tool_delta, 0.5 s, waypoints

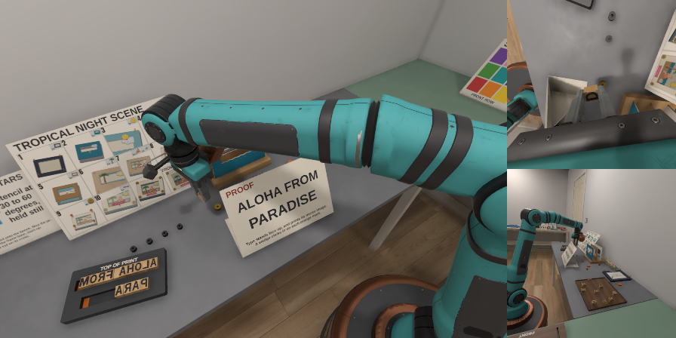R -165 501 391, 9 99 -7, -72 12 68, 24. Base. Camera 632, -4 73 68, 100 6 0

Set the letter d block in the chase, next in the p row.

R663511499504506534476 B500500500
